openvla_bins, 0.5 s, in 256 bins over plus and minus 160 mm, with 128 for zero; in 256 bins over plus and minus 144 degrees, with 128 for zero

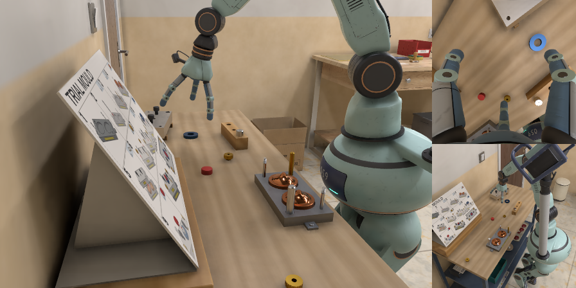R -82 -120 1091, -27 87 42, 87 3 48, 142, tips 0 -82 147, 71 41 147, -71 41 147. Base. Camera 428, 0 -93 -36

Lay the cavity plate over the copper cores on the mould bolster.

68 111 207 123 148 120 255 128 128 128 128 128 128 128 128 128 128 128 128
